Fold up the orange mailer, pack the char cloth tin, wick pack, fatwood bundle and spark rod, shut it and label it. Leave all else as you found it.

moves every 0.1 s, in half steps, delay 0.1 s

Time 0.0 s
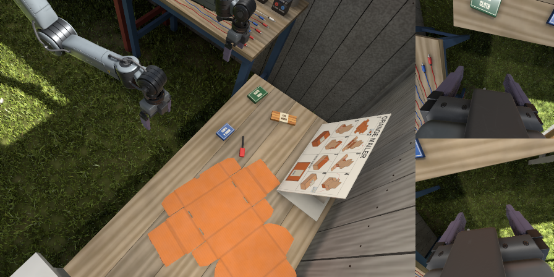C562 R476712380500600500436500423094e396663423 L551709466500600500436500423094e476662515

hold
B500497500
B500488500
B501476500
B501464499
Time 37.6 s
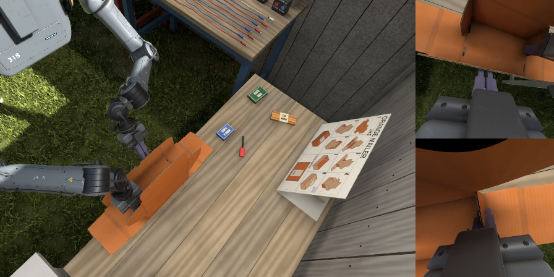C562 R463752303530592474434500425007e370675311 L464741355540578452437486424007e456715459

L539532591506500501500e534484586
L561536576503500505500e555462593
L568534561503500509500e545462578
L563524536502500510500
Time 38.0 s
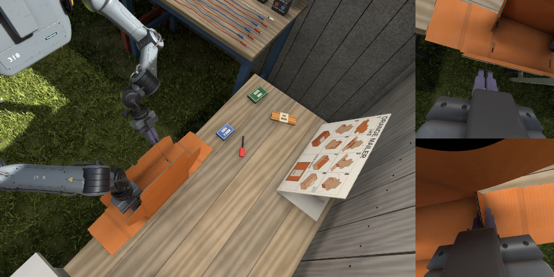C562 R463752303530592474434500425007e370675311 L475748373538581455437487423007e460713477

L559506499504502513500
L549494469508504517500
L530490448510504526500e529472403
L517490440510504528500e541448403
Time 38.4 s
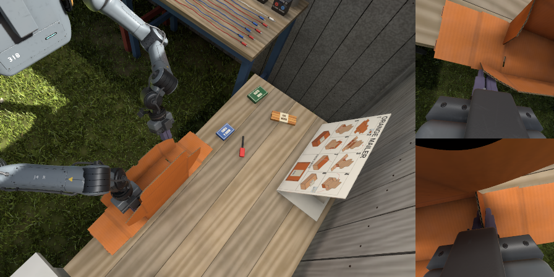C562 R463752303530592474434500425006e370675311 L487749370527586458437482424007e465709475

L511486439507504523500e542440419
L505484442501504518500e532444436
L490488448500502516500e518458448
L470498457498502512500e510470461
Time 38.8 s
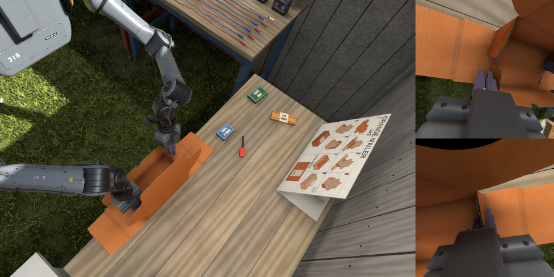C562 R463752302530592474433500425006e370675311 L489745357511591460439475425007e473697457

L450510468499502508500e505482479
L442516483499500506500e498498490
L441514491
L444512494498500500500
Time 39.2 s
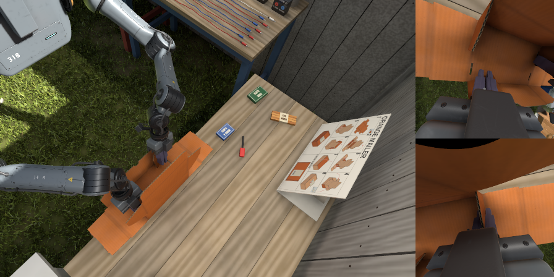C562 R463752303530592474434500425006e370675311 L479747350505591460440471426007e474693451

L451510491
L465496491e496500487
L490466488500500500500e517466482
L509434491e535436481
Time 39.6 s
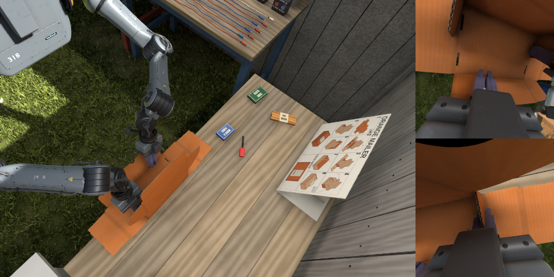C562 R463752303530592474435500424006e370675311 L471746347506591459440470426007e472695449

L510412498500500498500e543416484
L506420511501500492515e539416494
L514462528501498480500e530440513
L524504542502496470533e522464526
